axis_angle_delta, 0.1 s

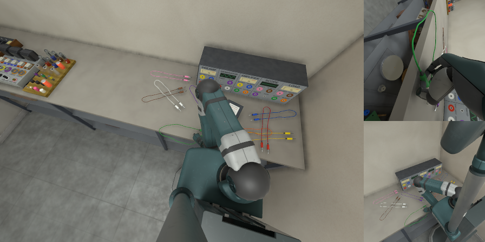R 316 138 851, 52 -21 -83, 38 92 1, 3, tips 18 33 106, 19 58 107, 6 45 63. Base. Camera -2 189 1778, 40 11 -91, 26 -96 0

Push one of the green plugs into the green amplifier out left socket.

position: 0.3 0.0 1.6; rotation: 0.24 -0.78 0.57 0.1; gripper: 0.0; thumb: 0.1 0.7 -0.3; index: 0.1 -0.7 -0.3; middle: 0.0 0.0 0.0
base: 0.0 0.0 0.0
